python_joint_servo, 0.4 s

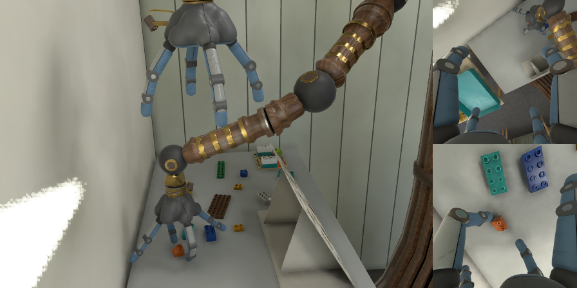R joints -36 61 96 51 110 68 57, 796 -136 33, 0 0 -100, -23 97 0, 81, tips 0 -50 179, 144 0 160, 0 51 179, -146 0 157. L joints 32 98 -83 82 97 -98 141, 773 154 551, 0 0 -100, 0 -100 0, 195, tips 0 110 179, 110 0 179, 0 -110 179, -110 0 179. Torso joints 485. Camera 964 912 769, -25 -90 -37, -96 28 -5
right.servo_j([-0.628, 1.072, 1.668, 0.883, 1.917, 1.186, 0.997])
right.gripper.move(0.081)
right.move_thumb(0.000, -0.050, 0.179)
right.move_index(0.144, 0.000, 0.160)
right.move_middle(0.000, 0.051, 0.179)
right.move_ring(-0.146, 0.000, 0.157)
left.servo_j([0.563, 1.716, -1.442, 1.432, 1.695, -1.715, 2.458])
left.gripper.move(0.195)
left.move_thumb(0.000, 0.110, 0.179)
left.move_index(0.110, 0.000, 0.179)
left.move_middle(0.000, -0.110, 0.179)
left.move_ring(-0.110, 0.000, 0.179)
torso.move(0.485)

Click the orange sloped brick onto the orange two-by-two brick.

right.servo_j([-0.618, 1.066, 1.668, 0.863, 1.918, 1.174, 1.004])
right.move_index(0.146, 0.000, 0.158)
right.move_ring(-0.145, 0.000, 0.157)
